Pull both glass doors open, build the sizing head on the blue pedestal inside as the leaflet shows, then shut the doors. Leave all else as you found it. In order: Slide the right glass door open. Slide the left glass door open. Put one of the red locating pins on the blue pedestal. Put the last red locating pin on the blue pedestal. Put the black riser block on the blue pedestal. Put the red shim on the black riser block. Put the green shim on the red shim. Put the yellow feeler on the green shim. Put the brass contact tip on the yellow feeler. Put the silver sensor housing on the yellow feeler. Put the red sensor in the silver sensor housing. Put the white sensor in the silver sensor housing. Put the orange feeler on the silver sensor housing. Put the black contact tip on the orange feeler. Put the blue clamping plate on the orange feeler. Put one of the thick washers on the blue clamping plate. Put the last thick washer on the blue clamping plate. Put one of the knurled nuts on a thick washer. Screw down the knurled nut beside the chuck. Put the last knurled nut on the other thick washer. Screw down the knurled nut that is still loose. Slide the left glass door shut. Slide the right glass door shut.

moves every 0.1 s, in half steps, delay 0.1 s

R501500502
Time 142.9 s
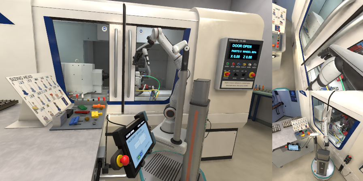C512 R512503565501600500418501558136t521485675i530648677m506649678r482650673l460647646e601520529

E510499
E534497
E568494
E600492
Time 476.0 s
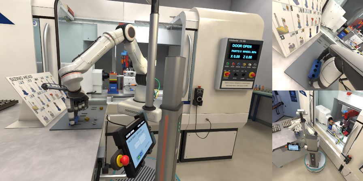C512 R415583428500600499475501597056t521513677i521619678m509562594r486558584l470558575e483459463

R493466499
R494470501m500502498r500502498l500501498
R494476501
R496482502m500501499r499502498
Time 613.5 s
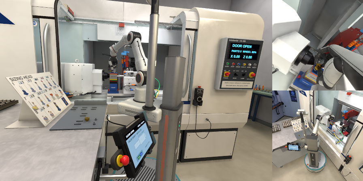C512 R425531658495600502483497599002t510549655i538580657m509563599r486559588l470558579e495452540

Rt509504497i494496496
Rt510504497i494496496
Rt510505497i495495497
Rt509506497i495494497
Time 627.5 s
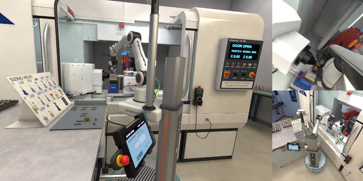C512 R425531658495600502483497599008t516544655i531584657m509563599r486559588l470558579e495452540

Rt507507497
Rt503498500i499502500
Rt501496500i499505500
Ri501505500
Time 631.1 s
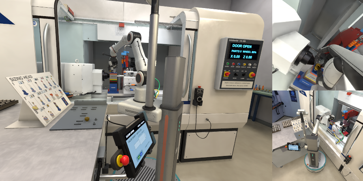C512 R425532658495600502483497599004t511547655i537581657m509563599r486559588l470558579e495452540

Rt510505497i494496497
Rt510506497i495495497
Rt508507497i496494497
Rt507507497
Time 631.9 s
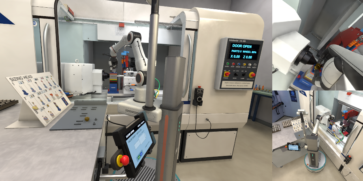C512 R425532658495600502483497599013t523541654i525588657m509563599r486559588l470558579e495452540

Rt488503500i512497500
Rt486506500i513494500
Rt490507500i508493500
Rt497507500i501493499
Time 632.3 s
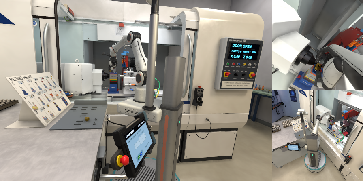C512 R425532658495600502483497599014t514540654i536588657m509563599r486559588l470558579e495452540

Rt503508499i496492498
Rt506509498i495492497
Rt507506499i496494498
Rt507504499i496495498
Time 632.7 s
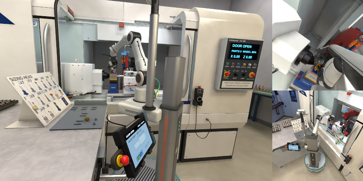C512 R425532658495600502483497599001t509549654i539580656m509563599r486559588l470558579e495452540

Rt507504498i495496497
Rt508503498i494496497
Rt509504498i494496497
Rt510504498i494496497
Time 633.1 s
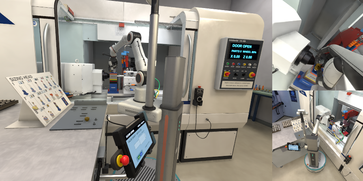C512 R425532658495600502483497599004t511547655i536581657m509563599r486559588l470558579e495452540

Rt511505497i495495497
Rt510506497i495494497
Rt508507497i497494497
Rt503499499i498501499
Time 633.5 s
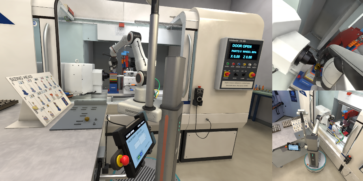C512 R425532658495600502483497599010t520543655i527585657m509563599r486559588l470558579e495452540

Rt501496499i500505499
hold
Rt496498500i504503500
Rt490501500i510499500
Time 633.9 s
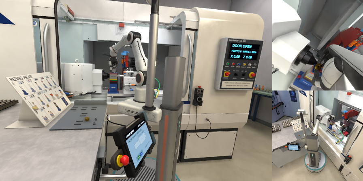C512 R425532658495600502483497599015t523540654i526589656m509563599r486559588l470558579e495452540

Rt486505500i513495500
Rt487506500i511494500
Rt495507500i505494500
Rt502508499i499493499
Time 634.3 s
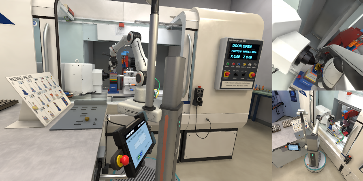C512 R425532658495600502483497599010t509543654i540585656m509563599r486559588l470558579e495452540

Rt506509499i495491498
Rt507506499i495493498
Ri496495498
Rt507504498i496496497
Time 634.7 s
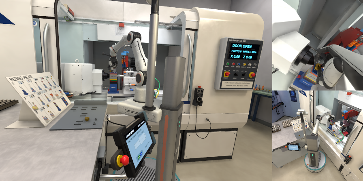C512 R425532658495600502483497599001t509549655i539580656m509563599r486559588l470558579e495452540

Rt508504498i495496497
Rt509503498i494497497
Rt509504497i493496497
Rt510505497i494496497
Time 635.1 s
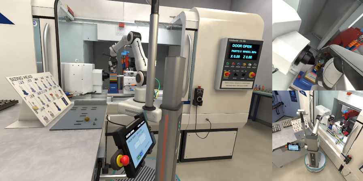C512 R425532658495600502483497599005t513546655i535582657m509563599r486559588l470558579e495452540

Rt510506497i495495497
Ri496494497
Rt504499500i497501500
Rt502497499i499503500
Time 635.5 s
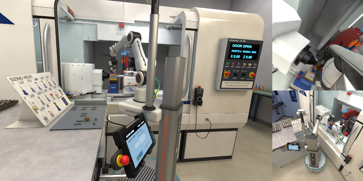C512 R425532658495600502483497599010t521543655i527585657m509563599r486559588l470558579e495452540

Rt501496499i500505500
Rt498497500i502503500
Rt492500500i507501500
Rt487503500i512497500
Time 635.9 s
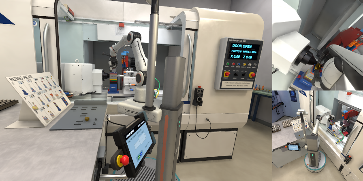C512 R425532658495600502483497599016t522539654i526590657m509563599r486559588l470558579e495452540

Rt487506500i513494500
Rt492507500i508493500
Rt499508500i501493499
Rt505509499i496492498
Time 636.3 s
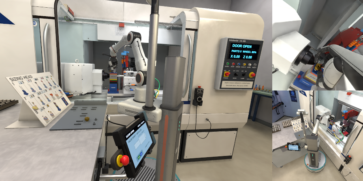C512 R425532658495600502483497599008t507544654i541584657m509563599r486559588l470558579e495452540

Rt506509498i494492497
Rt507505498
Rt507504498i496495497
Rt508504498i496496497
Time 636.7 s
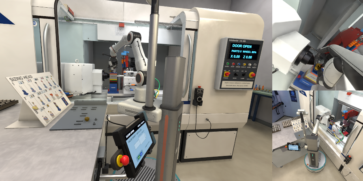C512 R425532658495600502483497599002t509549655i538580657m509563599r486559588l470558579e495452540

Rt508504498i494496497
Rt509504498i493496497
Rt510505497i494496497
Rt510506497i495495497
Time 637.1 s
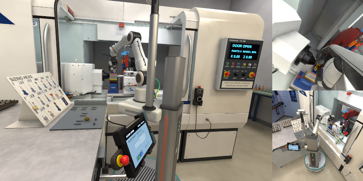C512 R425532658495600502483497599006t513546655i534583657m509563599r486559588l470558579e495452540

Rt509506497i496495497
hold
Rt502498499i498502499
Rt501495499i500505500
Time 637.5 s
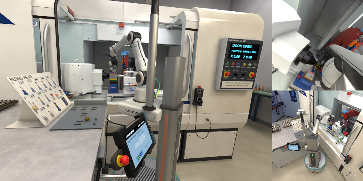C512 R425532658495600502483497599010t522543655i526585657m509563599r486559588l470558579e495452540

Rt500496499i501505500
Rt495498500i506502500
Rt489502500i511498500
Rt486505500i513495500
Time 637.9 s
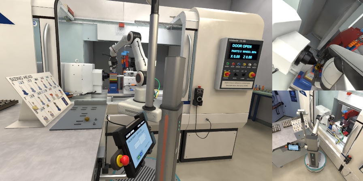C512 R425532658495600502483497599016t522539654i528590657m509563599r486559588l470558579e495452540

Rt489507500i509494500
Rt496507500i503493499
Rt502508499i497492498
Rt506509498i495491497
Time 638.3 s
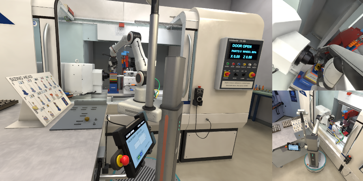C512 R425532658495600502483497599006t507546654i541583656m509563599r486559588l470558579e495452540

Rt507506499
Ri496495498
Rt507504498i495496497
Rt508504498i494496497
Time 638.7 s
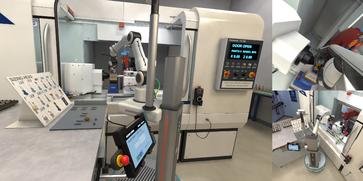C512 R425532658495600502483497599002t510548655i538580657m509563599r486559588l470558579e495452540

Rt510504498i494496497
Rt510504497i493496497
Rt510505497i494495497
Rt509506497i495494497
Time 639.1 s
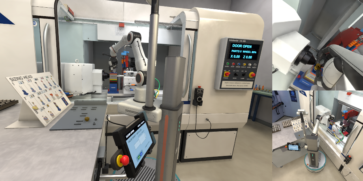C512 R425532658495600502483497599008t517544655i530584657m509563599r486559588l470558579e495452540

Rt508507497i497494497
Rt503499500i497501500
Rt501497499i499504500
Rt500496499i500505500
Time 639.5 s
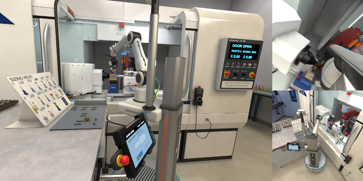C512 R425532658495600502483497599011t522542655i525586657m509563599r486559588l470558579e495452540

Rt497497500i503503500
Rt492500500i509500500
Rt487504500i513496500
Rt487507500i513494500
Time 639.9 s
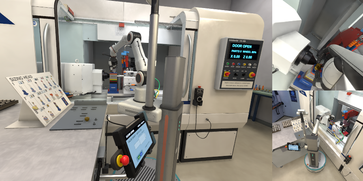C512 R425532658495600502483497599016t517539654i532589657m509563599r486559588l470558579e495452540

Rt493507500i506494500
Rt500508499i499493498
Rt505509498i495491497
Rt506508498i495492497
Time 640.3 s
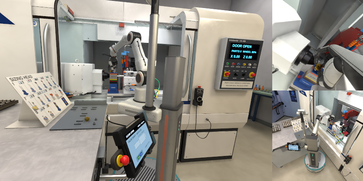C512 R425532658495600502483497599002t508548654i539581656m509563599r486559588l470558579e495452540

Rt506505499i496495498
Rt507504499i496496498
Rt508503498i495496497
Rt509503498i494496497
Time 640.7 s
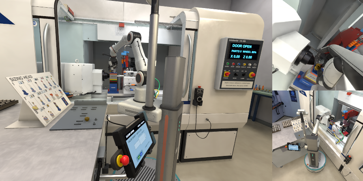C512 R425532658495600502483497599002t510549655i537580656m509563599r486559588l470558579e495452540

Rt510504498i494496497
Rt510505497i494496497
Rt510506497i495495497
Rt509506497i495494497
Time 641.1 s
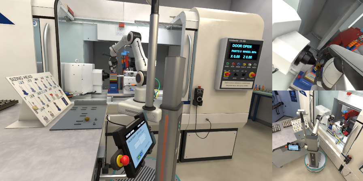C512 R425532658495600502483497599009t517544655i530584657m509563599r486559588l470558579e495452540

hold
Rt503498500i499503500
R500498496t501495499i500505500
Rt499496499i502505500
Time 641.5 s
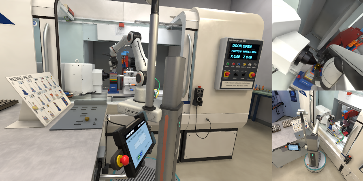C512 R425532658495600502483497599012t522541655i525587657m509563599r486559588l470558579e495452540

Rt494499500i507501500
Rt488503500i512497500
Rt486506500i513494500
Rt490507500i508494500
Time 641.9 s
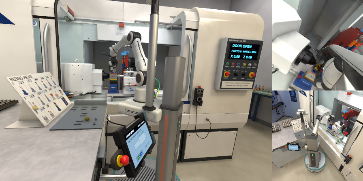C512 R425532658495600502483497599014t513541654i536588657m509563599r486559588l470558579e495452540

Rt498507500i502494499
Rt504508499i496492498
Rt506509498i494491497
Rt506505499i495494498
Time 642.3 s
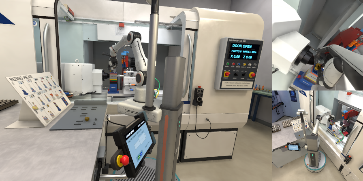C512 R425532658495600502483497599002t509549654i539580656m509563599r486559588l470558579e495452540

Rt506504499
Rt508504498i496496497
Rt508504498i495496497
Rt509504498i494496497
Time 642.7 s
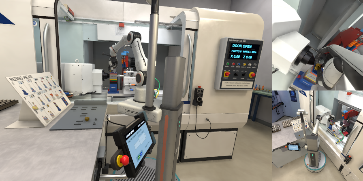C512 R425532658495600502483497599004t512547655i536581657m509563599r486559588l470558579e495452540

Rt510504498i494496497
Rt510505497i494495497
Rt509506497i495494497
Rt507506497i497494497
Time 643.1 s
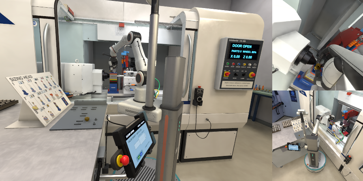C512 R425532658495600502483497599009t520544655i528585657m509563599r486559588l470558579e495452540

Rt503499499i498501499
Rt501496499i499504499
R501498497t500495500i500505500
Rt496497500i505503500
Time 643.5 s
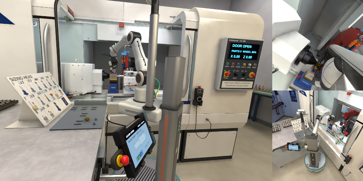C512 R425532658495600502483497599014t523541654i525588656m509563599r486559588l470558579e495452540

Rt490501500i510499500
Rt486505500i513495500
Rt488507500i511494500
Rt495507500i505494500
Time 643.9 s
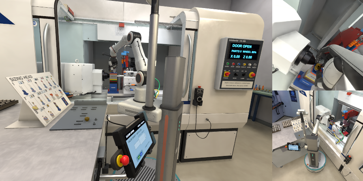C512 R425532658495600502483497599012t510542654i538587657m509563599r486559588l470558579e495452540

Rt502508499i499492499
Rt506509498i495491497
Rt507506499i495493498
hold
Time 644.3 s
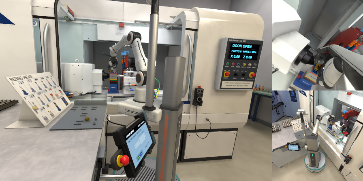C512 R425532658495600502483497599001t509549654i539580656m509563599r486559588l470558579e495452540

Rt507504498i495495497
Rt507504498i494496497
Rt509504497i494496496
Rt510504497i494496496
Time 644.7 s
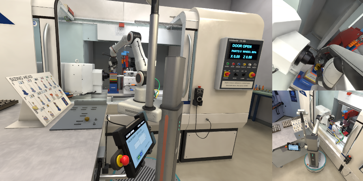C512 R425532658495600502483497599005t512546655i535582657m509563599r486559588l470558579e495452540

Rt510505497i494495496
Rt509506497i495495497
Rt507506497i496494497
Rt503499500i497501500
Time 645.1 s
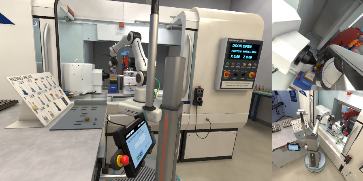C512 R425532658495600502483498599009t521544655i528585657m509563599r486559588l470558579e495452540

Rt502497500i499503500
Rt501495500i500505500
R501498497t498497500i502503500
Rt492499500i507501500
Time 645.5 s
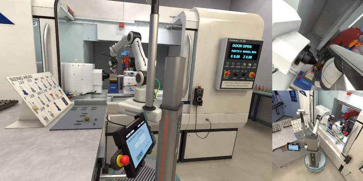C512 R425532658495600502483497599015t523539655i526589656m509563599r486559588l470558579e495452540

Rt487503500i512496500
Rt486506500i513494500
Rt492507500i508494500
Rt499508499i501493499
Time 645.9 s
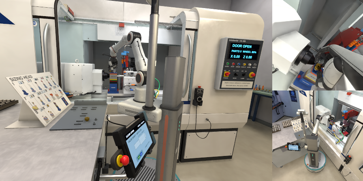C512 R425532658495600502483497599010t508543655i540585657m509563599r486559588l470558579e495452540

Rt505509498i496492497
Rt506509498i494491497
Rt506505499i495494498
Rt506504499i495495498
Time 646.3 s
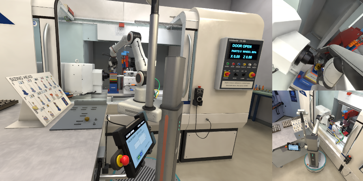C512 R425532658495600502483497599001t509549654i539580656m509563599r486559588l470558579e495452540

Rt508503498i495496497
Rt509503498i495496497
Rt510504497i494496496
Rt510505497i494496496
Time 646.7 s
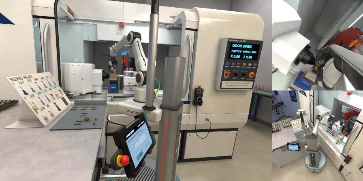C512 R425532658495600502483497599006t513546655i534583657m509563599r486559588l470558579e495452540

Rt510505497i494495497
Rt509506497i496494497
Rt507507497
Rt502498500i498502500
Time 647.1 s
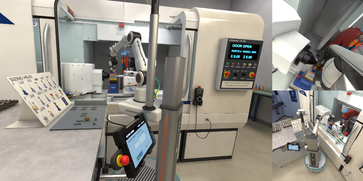C512 R425532658495600502483497599010t521543655i527585656m509563599r486559588l470558579e495452540

Rt501496500i500505500
Rt500496499
Rt495498500i506502500
Rt489502500i511498500
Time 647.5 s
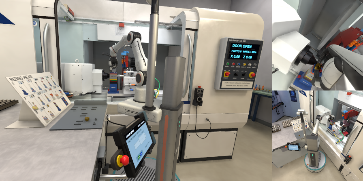C512 R425532658495600502483497599016t523539654i526590656m509563599r486559588l470558579e495452540

Rt485505500i513495500
Rt489507500i510493500
Rt496507499i503493499
Rt503508499i497492498
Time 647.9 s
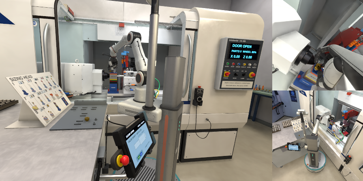C512 R425532658495600502483497599007t507545654i541584657m509563599r486559588l470558579e495452540

Rt506509498i494492497
Rt506506499
Rt506504499i496495498
Rt507503499i496496498
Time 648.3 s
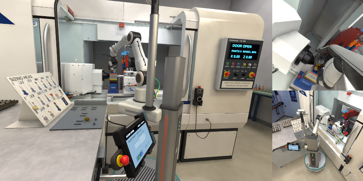C512 R425532658495600502483497599001t509549654i538580656m509563599r486559588l470558579e495452540

Rt508503498i495496497
Rt509503498i494496497
Rt510504498i494496497
Rt510505498i494496497
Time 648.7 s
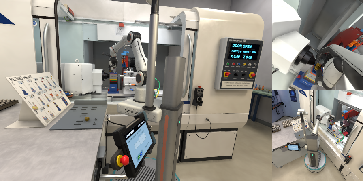C512 R425532658495600502483497599006t514545655i533583657m509563599r486559588l470558579e495452540

Rt509506497i495495497
Rt508506497i496494497
Rt504499500i498501500
Rt502496500i499504500
